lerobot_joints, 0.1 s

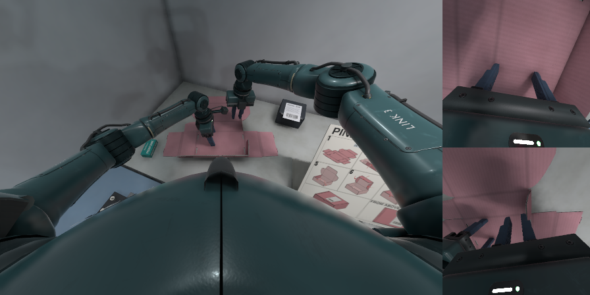R joints 84 5 -111 42 104 -69 29, 603 -71 87, 1 6 -100, 12 -99 -6, 21. L joints 55 12 -67 62 63 -77 -47, 532 40 18, -1 -21 -98, -100 -1 1, 70. Torso joints 452. Base. Head 0 56. Camera 101 0 568, 56 0 -83, 0 -100 0
{"right_j1.pos": 83.8, "right_j2.pos": 5.0, "right_j3.pos": -110.6, "right_j4.pos": 42.2, "right_j5.pos": 104.2, "right_j6.pos": -68.5, "right_j7.pos": 28.7, "right_grip.pos": 19, "left_j1.pos": 55.1, "left_j2.pos": 12.3, "left_j3.pos": -67.0, "left_j4.pos": 61.6, "left_j5.pos": 62.7, "left_j6.pos": -77.4, "left_j7.pos": -47.2, "left_grip.pos": 63, "t1.pos": 452.4, "forward.pos": 0.0, "left.pos": 0.0, "turn_left.pos": 0.0, "pan.pos": 0.0, "tilt.pos": 56.0}

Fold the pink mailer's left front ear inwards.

{"right_j1.pos": 84.4, "right_j2.pos": 9.0, "right_j3.pos": -108.9, "right_j4.pos": 51.5, "right_j5.pos": 101.8, "right_j6.pos": -67.0, "right_j7.pos": 16.4, "right_grip.pos": 51, "left_j1.pos": 56.4, "left_j2.pos": 16.4, "left_j3.pos": -66.1, "left_j4.pos": 70.4, "left_j5.pos": 63.2, "left_j6.pos": -82.8, "left_j7.pos": -42.9, "left_grip.pos": 72, "t1.pos": 452.8, "forward.pos": 0.0, "left.pos": 0.2, "turn_left.pos": 0.0, "pan.pos": 0.0, "tilt.pos": 55.9}
